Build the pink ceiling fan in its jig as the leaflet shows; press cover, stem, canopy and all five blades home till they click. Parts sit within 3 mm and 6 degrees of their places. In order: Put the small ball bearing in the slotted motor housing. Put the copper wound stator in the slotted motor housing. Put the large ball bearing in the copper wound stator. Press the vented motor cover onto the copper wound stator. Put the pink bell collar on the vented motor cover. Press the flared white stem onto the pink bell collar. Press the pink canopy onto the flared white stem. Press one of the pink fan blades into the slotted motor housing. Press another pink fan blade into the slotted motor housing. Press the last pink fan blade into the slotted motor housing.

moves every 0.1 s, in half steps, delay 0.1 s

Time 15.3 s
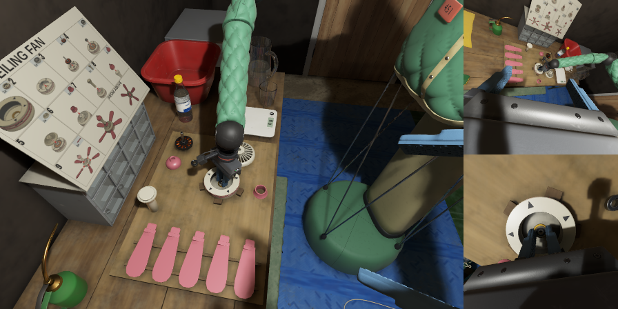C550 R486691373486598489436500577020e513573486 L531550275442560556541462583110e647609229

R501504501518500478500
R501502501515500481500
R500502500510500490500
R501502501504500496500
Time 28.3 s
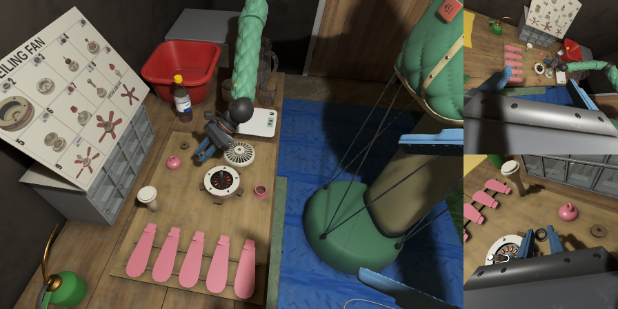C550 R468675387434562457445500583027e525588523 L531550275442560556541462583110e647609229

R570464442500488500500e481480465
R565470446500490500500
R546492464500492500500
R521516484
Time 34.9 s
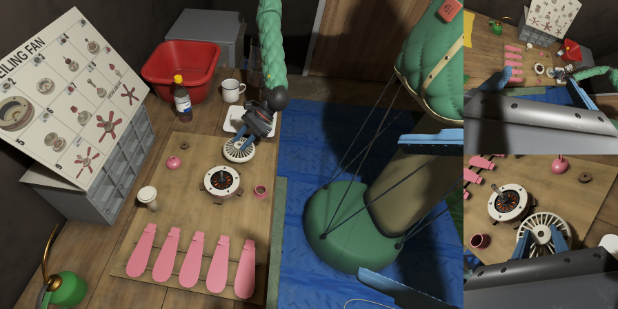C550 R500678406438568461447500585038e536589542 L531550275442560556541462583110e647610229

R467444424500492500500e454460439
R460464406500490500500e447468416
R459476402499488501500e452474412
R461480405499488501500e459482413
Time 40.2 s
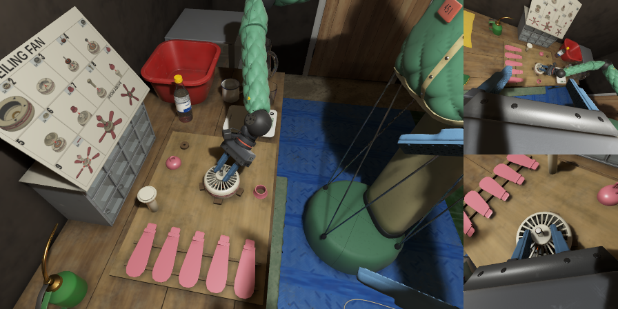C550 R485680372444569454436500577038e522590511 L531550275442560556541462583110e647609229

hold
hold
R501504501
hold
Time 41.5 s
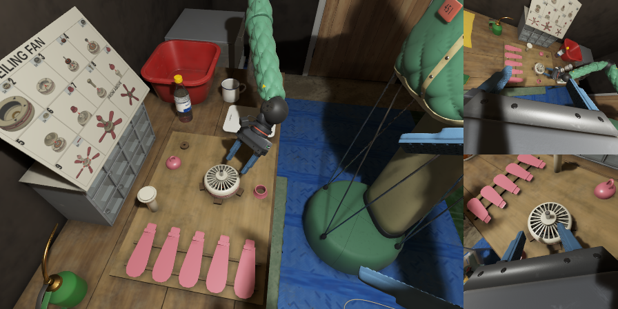C550 R500672375445568451433500574064e523587518 L531550275442560555541462583110e647609229

R582532449499486501500
R562534465497490500500
R532532484499494501500
R514520494
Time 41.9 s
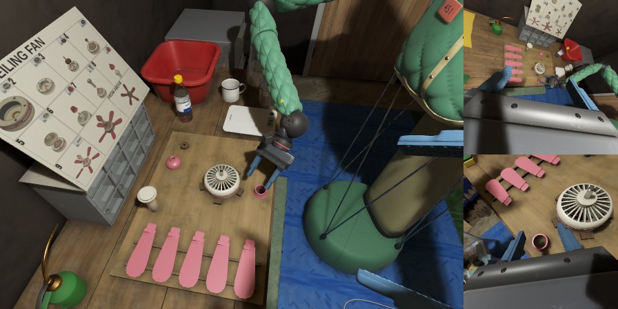C550 R517679365450567445426500568064e524597510 L531550275442560556541462583110e647609229

R506508500
hold
hold
hold
R501520501
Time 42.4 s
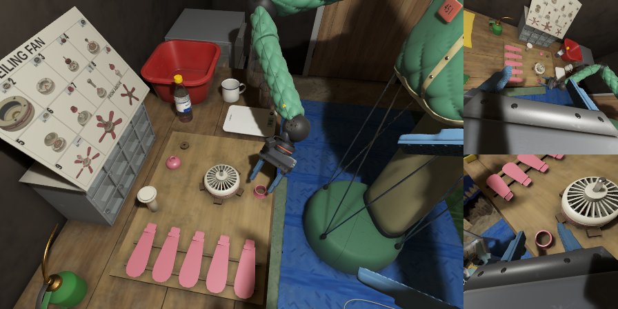C550 R518682364450567445425500567064e524599509 L531550275442560556541462583110e647609229

R501538501
R503542503
R503534503
R500520503
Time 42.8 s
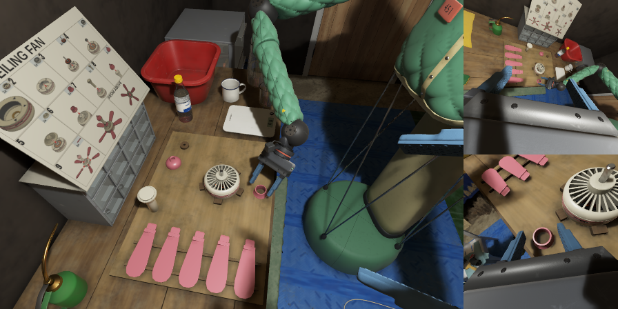C550 R518688364450567445425500567064e525603508 L531550275442560556541462583110e647609229

hold
R501500501
R503500503499500499460
R503500503499500499460
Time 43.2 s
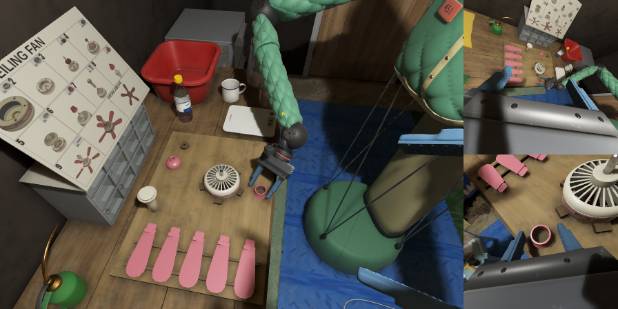C550 R518691364450567445425500567064e526605508 L531550275442560556541462583110e647609229

R501500501500500500460
R501500501500500500460
R501500501500500500460
hold
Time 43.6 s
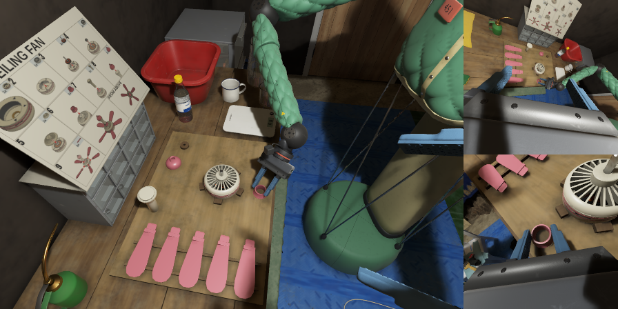C550 R518690364451567444425500567040e526605508 L531550275442560556541462583110e647609229

hold
hold
R501482501
R499458501
R483436506500502500500
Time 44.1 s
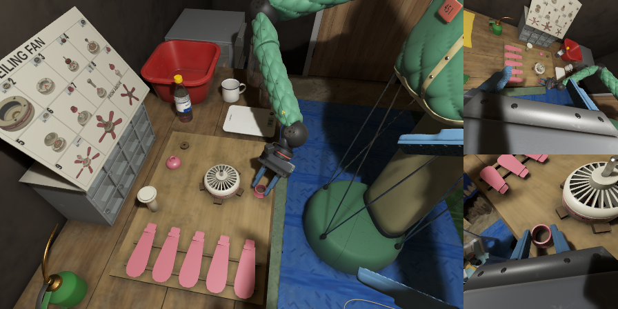C550 R518688364451567444425500567040e526604508 L531550275442560556541462583110e647609229

R466430512500504500500
R444438515500508500500
R423450520500510500500
R411458523500512500500
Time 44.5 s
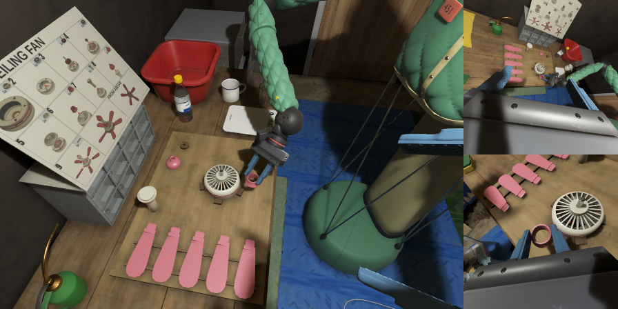C550 R509674366448567447428500570040e523593511 L531550275442560556541462583110e647609229

R413462524500512500500
R418462521500510503500
R425468520500510503500
R449492515
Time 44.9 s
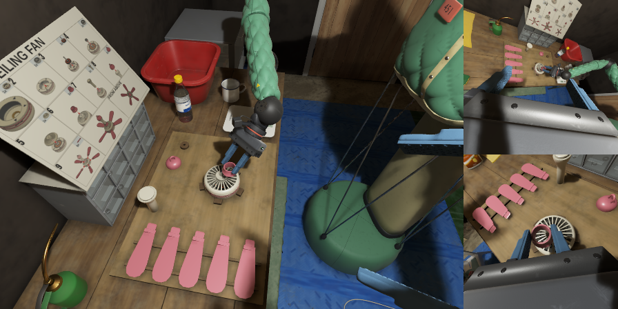C550 R490666371444567451434500575040e521584514 L531550275442560556541462583110e647609229

R475516509500504500500
R494518503
R500508503
hold
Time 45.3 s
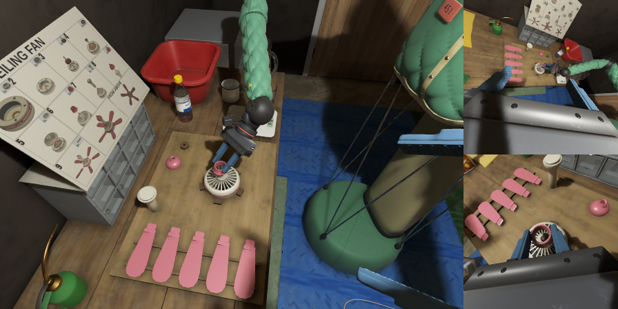C550 R485667372442567453436500577040e521583514 L531550275442560556541462583110e647609229

hold
hold
R503518500
R503536500
R503538503
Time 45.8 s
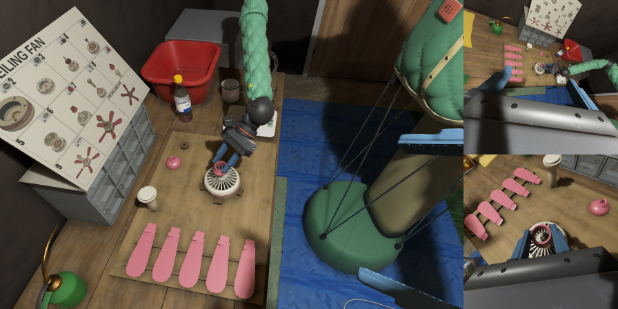C550 R485668372442567453436500577040e521584514 L531550275442560556541462583110e647609229

R503528503
R503518503
hold
hold
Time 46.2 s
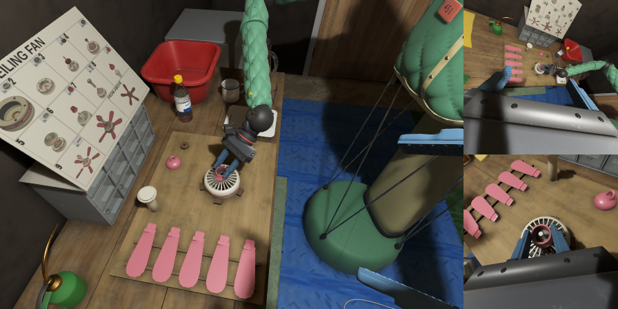C550 R485675372442567453436500577040e522589513 L531550275442560556541462583110e647609229

R501502501500500500516
hold
hold
hold
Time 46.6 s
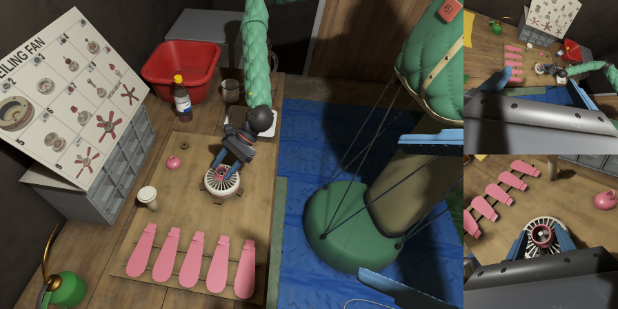C550 R485675372443567452436500577056e522589513 L531550275442560556541462583110e647609229

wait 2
R501478501
R494460500500500500518e489462497
R466462489499500501500
R434478476497502503500
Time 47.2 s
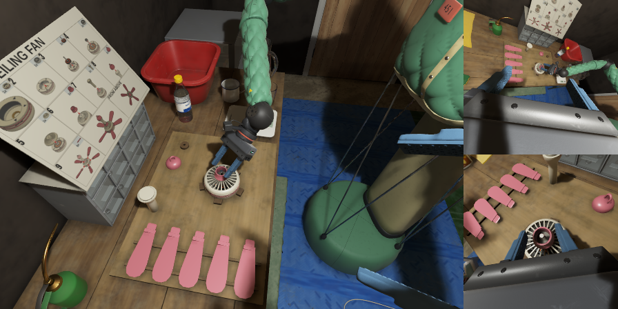C550 R484671372442567452436500577056e521585514 L531550275442560556541462583110e647609229

R417496468496502504500
R410506466496502504500
R410512466496502504500
R412512468497502506500
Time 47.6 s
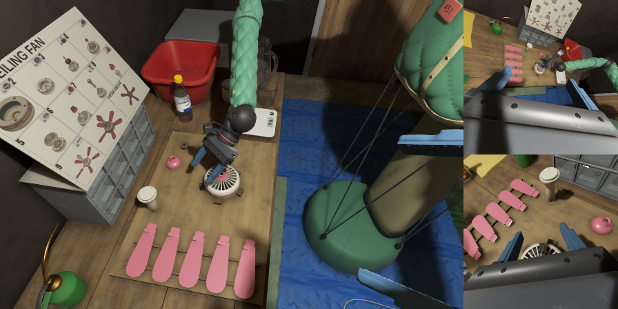C550 R467669365440564452437500578074e518583506 L531550275442560556541462583110e647609229

R412512468496502507500
R407510466494502506500
R407512466496502504500
R413512469496502504500
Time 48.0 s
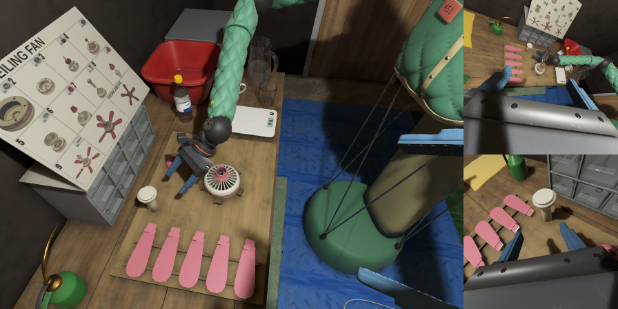C550 R447671357437560451438500579074e516586494 L531550275442560555541462583110e647609229

R443518478
R469522489499500504500
R490516499
hold
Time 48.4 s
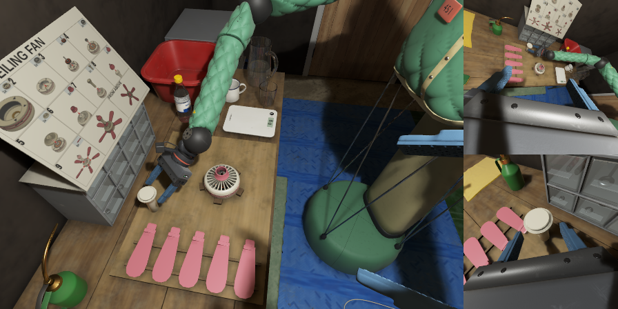C550 R433675352436558450439500579074e516589484 L531550275442560556541462583110e647609229

hold
hold
hold
hold
hold
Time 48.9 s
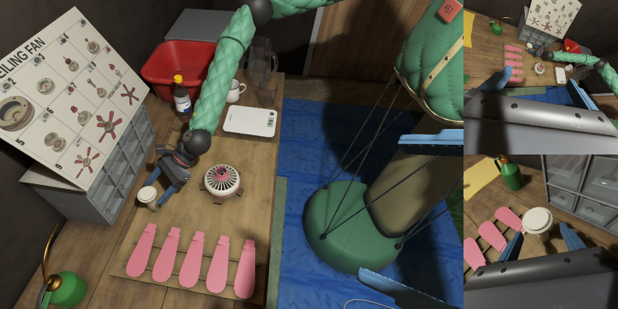C550 R433676352435558450439500579074e516590483 L531550275442560556541462583110e647609229

R497518497
R493536490
R488540486
R484536485
R483530486
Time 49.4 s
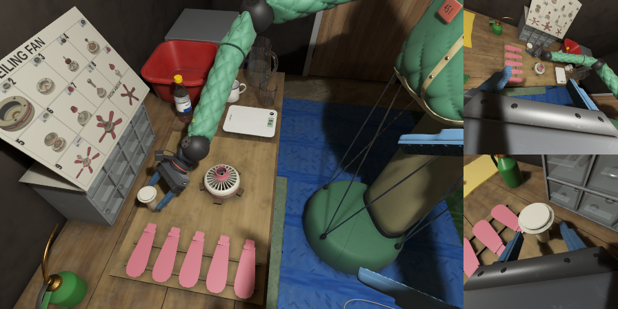C550 R431682350435558450439500579074e517594479 L531550275442560556541462583110e647609229

R484524490
R491512495
hold
hold
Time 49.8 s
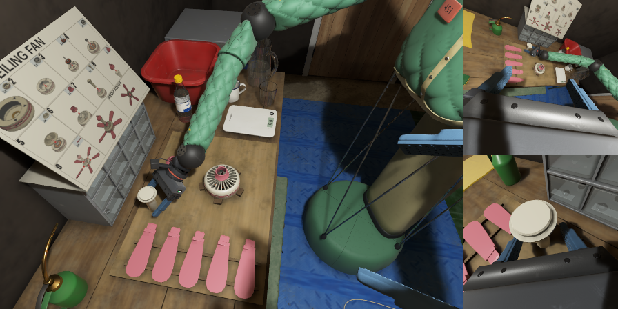C550 R428687347435558450439500579074e518597473 L531550275442560556541462583110e647609229

R503500503500500500460
R503500503500500500460
R501500501500500500460
R501500501499500499460
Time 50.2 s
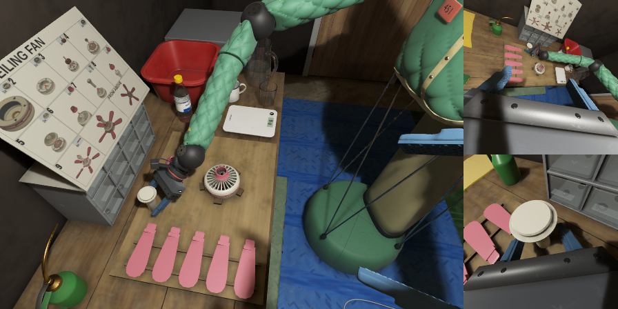C550 R428687347435558450439500579055e518597473 L531550275442560556541462583110e647609229

R503500500499500499460
R503500503500502500470
hold
hold
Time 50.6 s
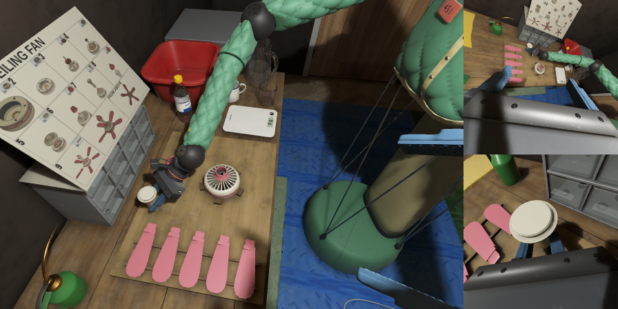C550 R428687347435558451439500579029e518597473 L531550275442560556541462583110e647609229

R501500501
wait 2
R501478501
R506454503
R523436511500498500500
R544432523
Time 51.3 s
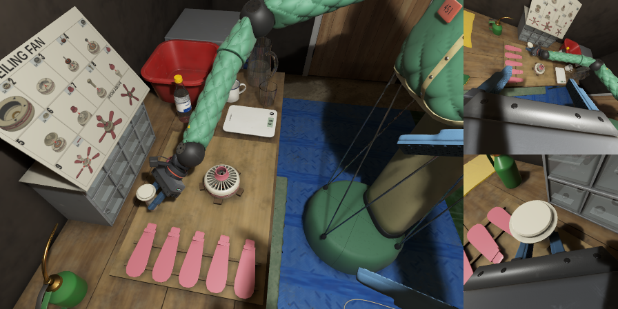C550 R428682347435558451439500580028e517594474 L531550275442560556541462583110e647609229

R569446533
R584464537500498500500
R590476539
R591478541500498500500
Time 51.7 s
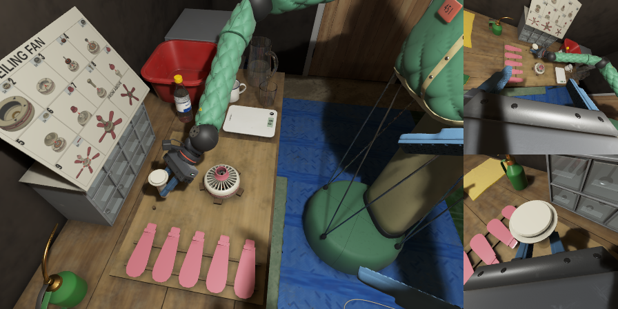C550 R441671353436558450438500579029e516587489 L531550275442560556541462583110e647609229

R596478542
R594478541500498500500
R591478541499498499500
R591478541499496499500
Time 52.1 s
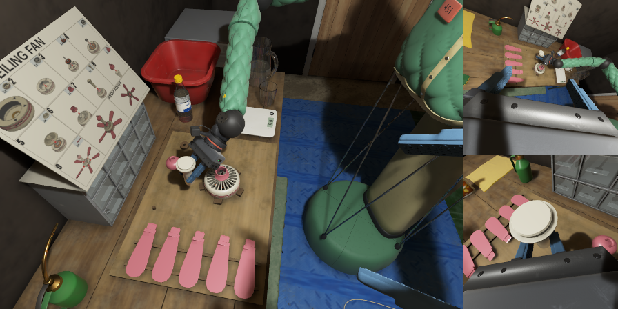C550 R461665361436558449438499578028e518586504 L531550275442560556541462583110e647609229

R593480539
R587484537
R558502526
R529522514
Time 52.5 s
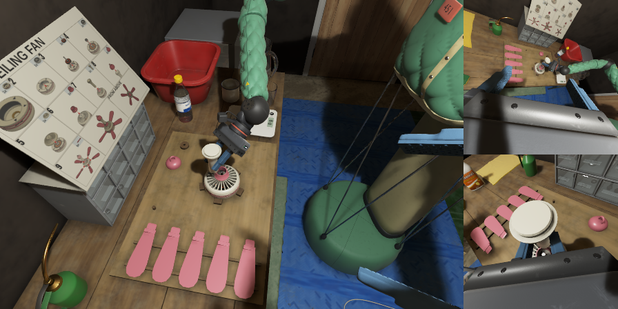C550 R480661369437558448436500577028e522586516 L531550275442560556541462583110e647610229

R510522504
hold
hold
hold
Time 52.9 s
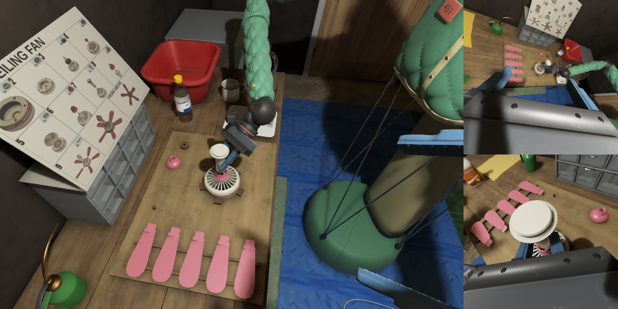C550 R484664371437558448436500577028e523588517 L530550275442560556541462583110e647609229

hold
hold
R503510503
R503518503
R503520503
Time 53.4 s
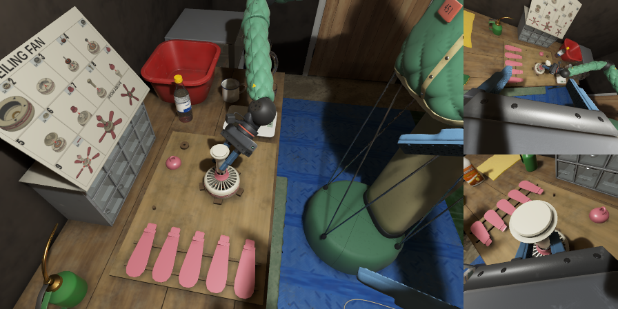C550 R484665371437558448436500577028e523589517 L531550275442560556541462583110e647609229

R503516503
R503510503
hold
hold
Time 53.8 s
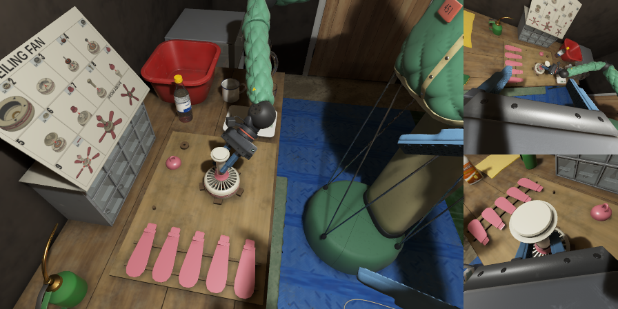C550 R484668371437558448436500577028e524591517 L531550275442560556541462583110e647609229

R501510501
R501520501
R501524501
R499520501
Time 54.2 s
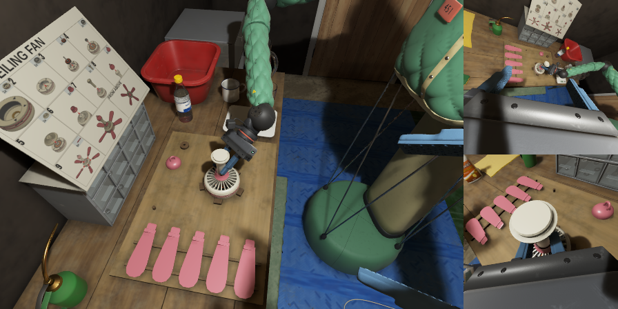C550 R484671371437558448436500577028e524592517 L531550275442560556541462583110e647609229

R500520503
R499524501500500500500
hold
hold
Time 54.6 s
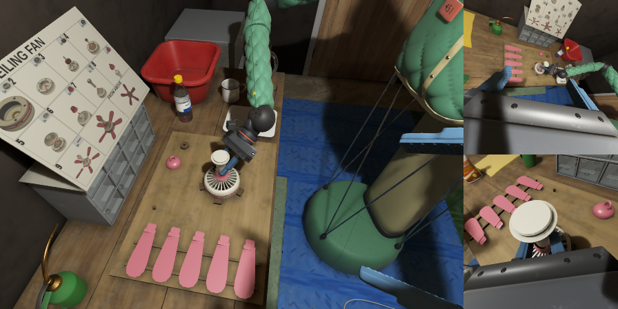C550 R484671371437557448436500577029e525594516 L531550275442560556541462583110e647609229

hold
hold
hold
R501516504
R501508504
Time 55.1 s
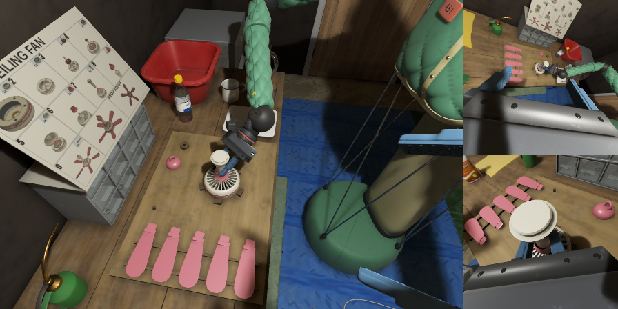C550 R484671371437557448436500577028e525594516 L531550275442560556541462583110e647609229

R503502503
R504496504
R504494504
hold
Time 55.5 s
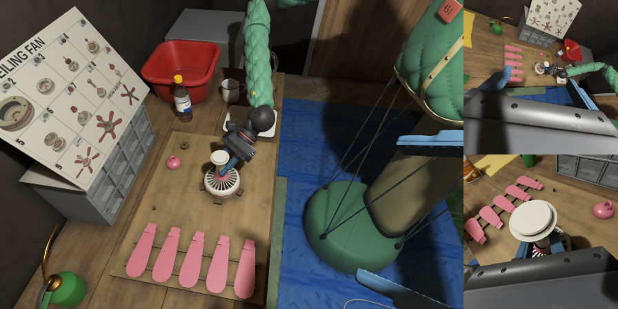C550 R484671371437558448436500577028e524594516 L530551275442560556541462583110e647609229

hold
hold
R503500503
R503504503500500500521
hold
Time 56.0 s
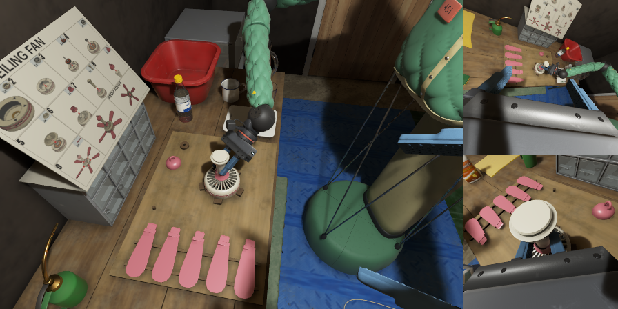C550 R484671371437558448436500577028e524593517 L531550275442560556541462583110e647609229

hold
hold
hold
hold
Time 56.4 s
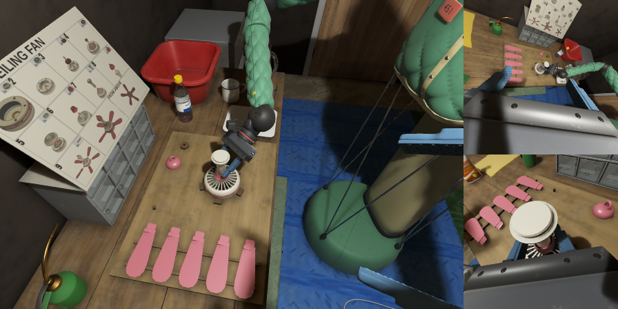C550 R484671371437558448436500577049e525594517 L531550275442560556541462583110e647609229

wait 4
R517486517
R533472532500500500530
R541462556
R535462576500502500500
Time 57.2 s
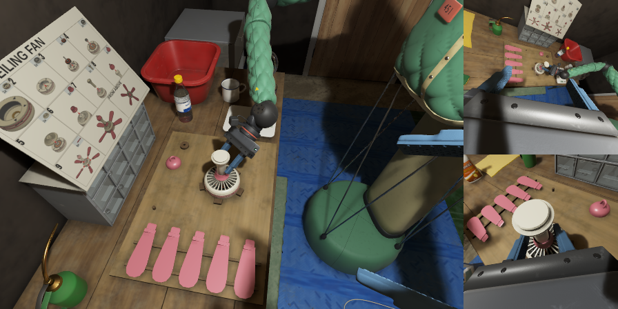C550 R487668374437558448436500577049e525592520 L531550275442560556541462583110e647609229

R503482589500504500500
R469506598500506500500
R452522599501508499500
R447524596501508499500
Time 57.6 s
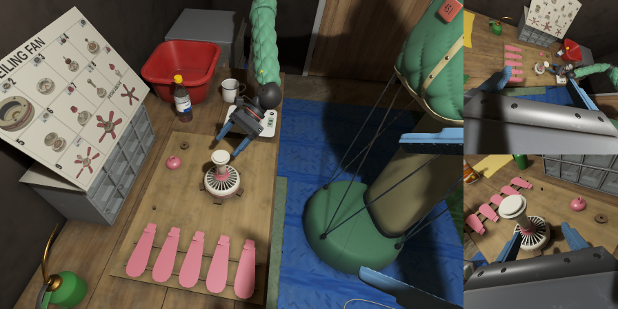C550 R488664392436558450438500579079e532587537 L531550275442560556541462583110e647609229

R432524585500508500500
R419526567500510500500
R409528534501510499500
R402528500501510499500
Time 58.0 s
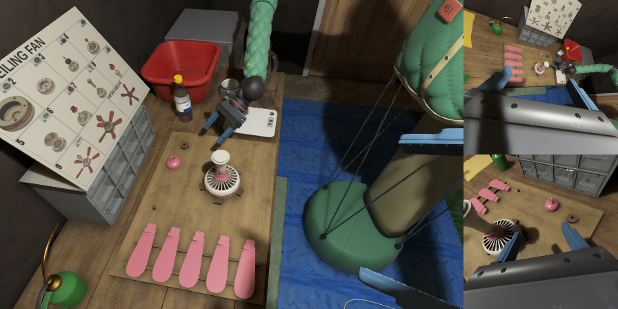C550 R473669410433559454444500583079e537586546 L531550275442560555541462583110e647610229

R400524471501510499500
R406524454501510499500
R408520445500508500500e453506405
R416522446500508500500
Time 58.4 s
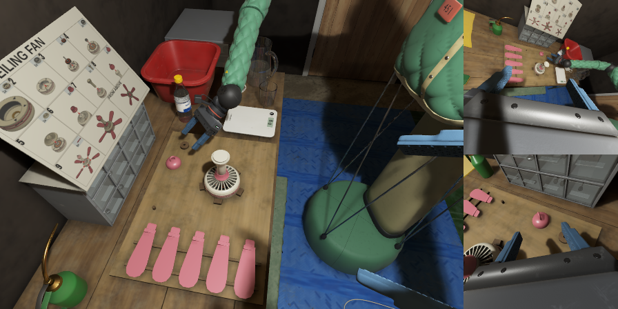C550 R452675406431560460450500586079e530587534 L530550275442560556541462583110e647610229

R438524460
R468526478
R489518492500502500500
R500508500
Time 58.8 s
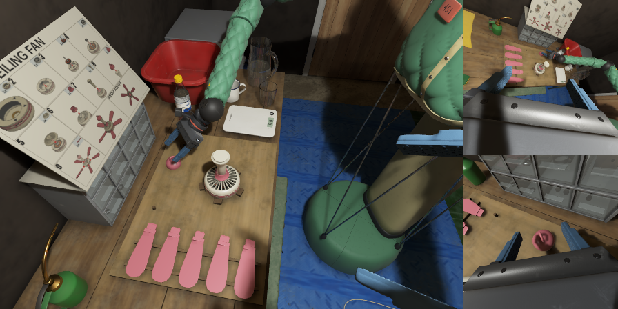C550 R438680397430560462453500588079e524589519 L530550275442560556541462583110e647609229

hold
hold
hold
hold
